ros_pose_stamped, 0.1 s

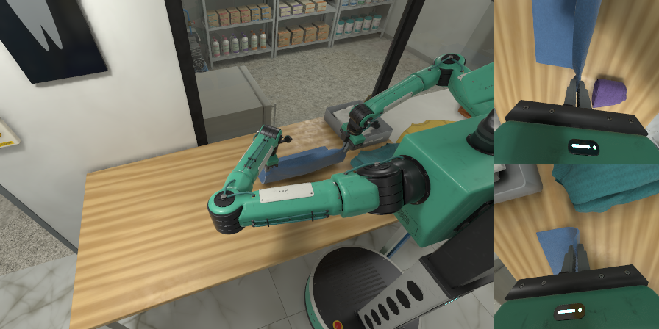R 473 18 140, 11 -1 -99, -99 -1 -11, 6. L 474 405 141, 10 -1 -99, -99 -1 -10, 4. Base. Camera -215 689 990, 64 -18 -74, -30 -95 -2
right_pose: {position: {x: 0.4728, y: 0.0175, z: 0.1401}, orientation: {x: -0.709, y: 0.704, z: -0.042, w: 0.035}}
right_gripper: {position: 0.0056}
left_pose: {position: {x: 0.4737, y: 0.4050, z: 0.1412}, orientation: {x: -0.708, y: 0.704, z: -0.039, w: 0.033}}
left_gripper: {position: 0.0042}
base: {forward: 0.0000, left: 0.0000, turn_left: 0.000}

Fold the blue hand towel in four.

right_pose: {position: {x: 0.4744, y: 0.0175, z: 0.1403}, orientation: {x: -0.709, y: 0.704, z: -0.039, w: 0.032}}
right_gripper: {position: 0.0068}
left_pose: {position: {x: 0.4747, y: 0.4050, z: 0.1411}, orientation: {x: -0.708, y: 0.704, z: -0.036, w: 0.033}}
left_gripper: {position: 0.0000}
base: {forward: -0.0001, left: 0.0000, turn_left: 0.000}
